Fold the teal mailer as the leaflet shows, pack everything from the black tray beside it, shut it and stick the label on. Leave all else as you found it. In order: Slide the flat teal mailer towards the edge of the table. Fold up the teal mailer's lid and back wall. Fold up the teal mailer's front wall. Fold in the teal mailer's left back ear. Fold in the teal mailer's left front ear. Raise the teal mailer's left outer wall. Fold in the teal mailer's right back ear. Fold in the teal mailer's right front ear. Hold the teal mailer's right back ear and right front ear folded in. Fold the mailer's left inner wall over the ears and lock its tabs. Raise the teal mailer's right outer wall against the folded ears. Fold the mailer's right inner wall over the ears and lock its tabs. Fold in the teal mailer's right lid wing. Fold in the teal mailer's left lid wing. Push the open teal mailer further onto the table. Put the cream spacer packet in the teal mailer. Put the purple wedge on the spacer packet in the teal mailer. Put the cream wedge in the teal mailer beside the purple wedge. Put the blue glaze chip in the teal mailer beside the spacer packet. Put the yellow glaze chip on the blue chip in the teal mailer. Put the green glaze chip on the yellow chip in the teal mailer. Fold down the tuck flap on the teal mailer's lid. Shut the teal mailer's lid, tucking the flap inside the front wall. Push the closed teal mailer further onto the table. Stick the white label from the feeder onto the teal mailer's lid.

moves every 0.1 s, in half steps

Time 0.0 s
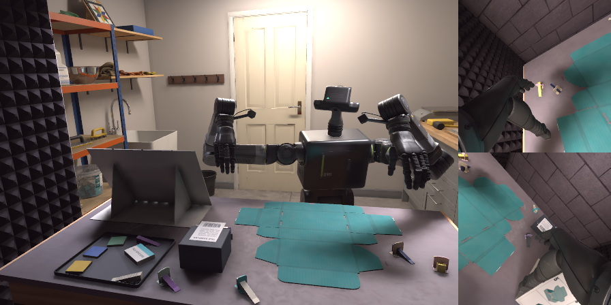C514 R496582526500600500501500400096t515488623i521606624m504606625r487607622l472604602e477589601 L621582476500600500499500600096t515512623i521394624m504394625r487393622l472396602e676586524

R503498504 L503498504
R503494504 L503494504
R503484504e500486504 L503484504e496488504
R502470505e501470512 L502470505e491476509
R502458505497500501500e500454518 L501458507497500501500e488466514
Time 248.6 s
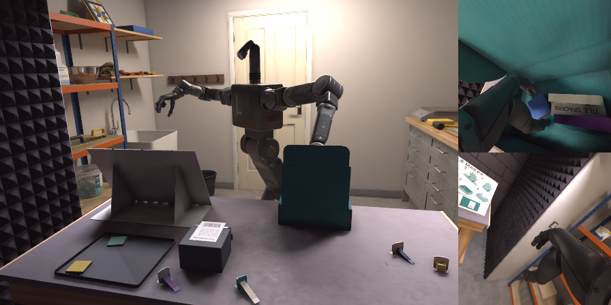C514 R401554713470591470436458435057t515510624i524583626m507583625r490540567l479539559e455536817 L577625509500600499475501597063t515492624i524415625m507414625r490460563l479461559e597522583

L497458501r500500502
L497434501r500500502
L497416501r500500502
L497404501
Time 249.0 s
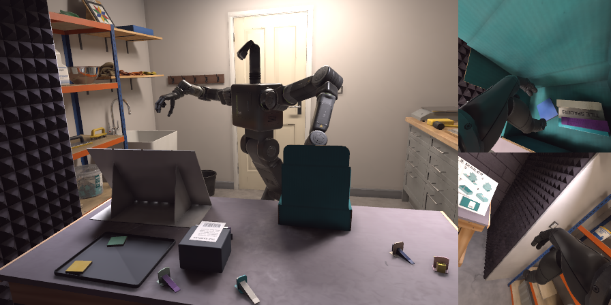C514 R401554713470591470436458435057t515510624i524583626m507583625r490540567l479539559e455536817 L577615509500600498475502597063t515492624i524415625m507414625r490460565l479461559e597513585

L499408502
L499438502e491450518
L497472501
hold
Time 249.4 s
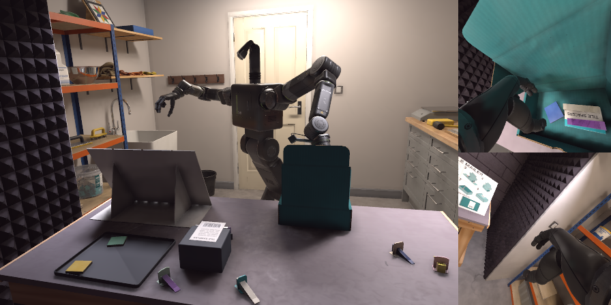C514 R401554713470591470436458435057t515510624i524583626m507583625r490540567l479539559e455536817 L577602509500600499475502597063t515492624i524415625m507414625r490460566l479461559e596504589

hold
hold
hold
L502458514t500501500i500499500m500499500
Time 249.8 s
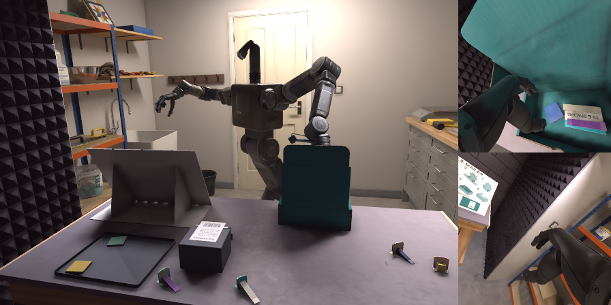C514 R401554713470591470436458435057t515510624i524583626m507583625r490540567l479539559e455536817 L577602509500600499475501597063t515492624i524415625m507414625r490460566l479461559e596504589

L505416525
L506386528
L504388522
L505388512500498500500
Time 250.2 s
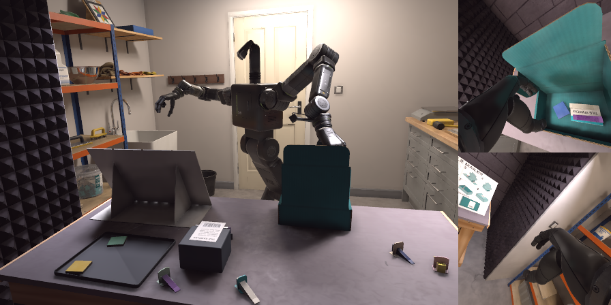C514 R401554713470591470436458435057t515510624i524583626m507583625r490540567l479539559e455536817 L579581514501600498475502597064t515493624i524414625m507414625r490460566l479461559e596491598

L506388501501496498500
L511390496503494499500
L518390496503492499500
L529392497503490499500
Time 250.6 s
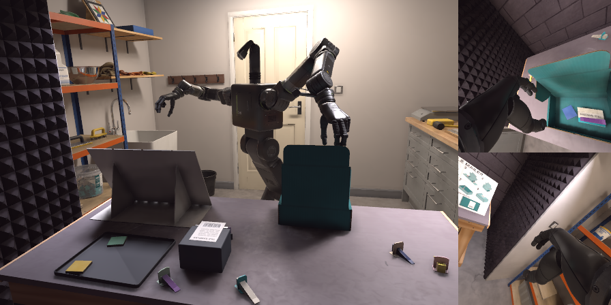C514 R401554713470591470436458435057t515510624i524583626m507583625r490540567l479539559e455536817 L581563513501600499471501596064t515493624i524414625m507414625r490460566l479461559e599485606

L540398496504486497500e504482524
L559426489504480497500
L572456485504478496500
L554484487504484497500
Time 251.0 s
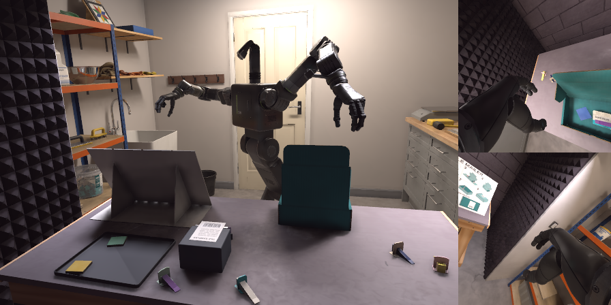C514 R401554713470591470436458435057t515510624i524583626m507583625r490540567l479539559e455536817 L593547512503600501460500592064t515493624i524414625m507414625r490460566l479461559e600483609

hold
hold
hold
hold
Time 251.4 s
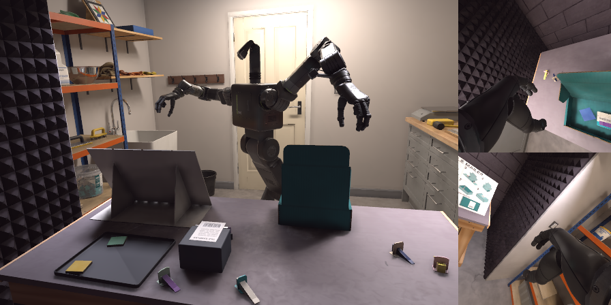C514 R401554713470591470436458435057t515510624i524583626m507583625r490540567l479539559e455536817 L596547511503600502457499590064t515493624i524414625m507414625r490460566l479461559e600484608

hold
hold
L498498499 B505502494
B514505484
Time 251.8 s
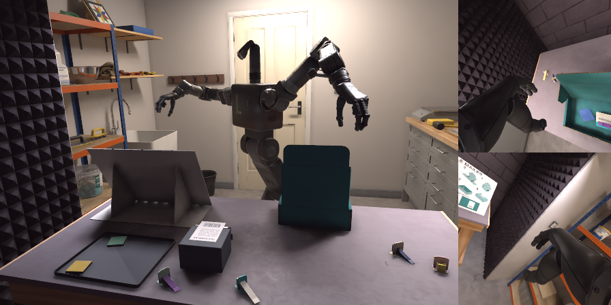C514 R401554714470590470436457436057t515510624i524583626m507583625r490540567l479539559e455536817 L593547510503600502458500591064t515493624i524414625m507414625r490460566l479461559e599484607

B525508472
B534511461
B543513451
B551515443
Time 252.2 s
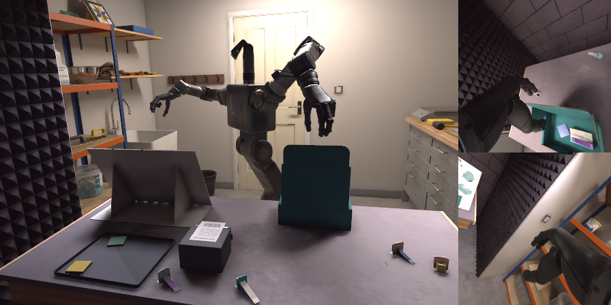C514 R391554718466591474428458445057t515510624i524583626m507583625r490540567l479539559e457537814 L556547491503600502470499595064t515493624i524414625m507414625r490460566l479461559e578484589

B557517436
B561518430
B564518427
B566518425
